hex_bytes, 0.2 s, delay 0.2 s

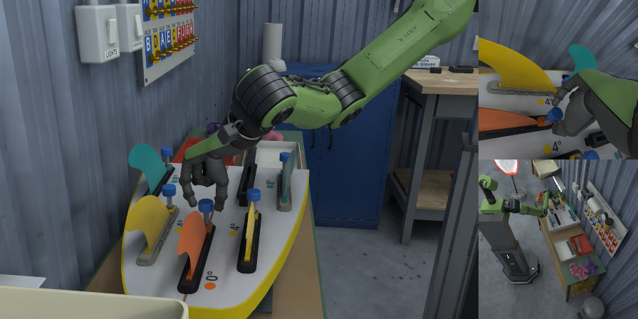R -52 327 641, 0 100 0, -78 0 63, 16, tips 6 26 125, 24 68 125, 6 45 69, -10 42 62. Base. Camera 485, 0 36 93, 100 -1 0

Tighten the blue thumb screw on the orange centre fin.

800800800800800800FFF85886F7F37B37977E6800800800800800800800800800
